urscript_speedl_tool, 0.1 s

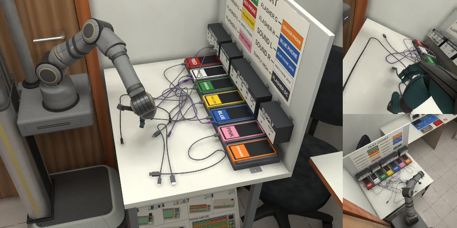R -109 892 1002, -19 98 8, 38 0 93, 42, tips 14 20 90, 17 77 104, 3 72 104. Base. Camera 1760, -1 65 76, 100 1 0

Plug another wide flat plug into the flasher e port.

speedl(in_tool([0.042, -0.041, -0.130, -0.16, 0.18, 0.32]), a=5)
rq_move(190)
set_thumb([0.000, 0.000, 0.000])
set_index([-0.005, -0.017, 0.006])
set_middle([0.000, 0.000, 0.000])
set_base([0.000, 0.000, 0.00])
